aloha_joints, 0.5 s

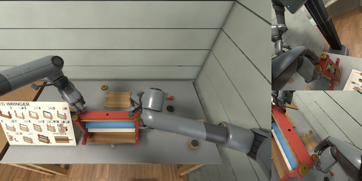R joints 32 41 -64 121 16 -71 56, 476 -8 288, -1 -1 -100, 91 42 -1, 35, tips 17 21 123, 26 72 125, 6 72 124, -13 40 67. L joints 48 72 -60 94 118 -83 -103, 474 294 294, 1 1 -100, 62 78 1, 35, tips 17 -21 123, 26 -72 125, 6 -73 125, -13 -40 67. Torso joints 860. Base. Head 0 50. Camera 127 -1 850, 64 0 -77, 0 -100 0
[0.841, 1.260, -1.045, 1.647, 2.061, -1.452, -1.804, 0.36, 0.017, -0.021, 0.123, 0.026, -0.072, 0.125, 0.006, -0.073, 0.125, -0.013, -0.040, 0.067, 0.563, 0.718, -1.124, 2.113, 0.281, -1.245, 0.982, 0.36, 0.017, 0.021, 0.123, 0.026, 0.072, 0.125, 0.006, 0.072, 0.124, -0.013, 0.040, 0.067, 0.860, 0.000, 0.000, 0.000, -0.002, 0.881]

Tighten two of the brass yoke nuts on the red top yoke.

[0.675, 1.569, -1.043, 1.976, 2.059, -0.738, -1.050, 0.37, 0.016, -0.021, 0.124, 0.026, -0.072, 0.125, 0.006, -0.073, 0.125, -0.013, -0.040, 0.066, 0.898, 0.916, -1.223, 2.006, 1.283, -0.810, -0.229, 0.36, 0.017, 0.021, 0.123, 0.026, 0.072, 0.125, 0.006, 0.072, 0.124, -0.013, 0.040, 0.067, 0.860, 0.000, 0.000, 0.000, -0.001, 0.881]
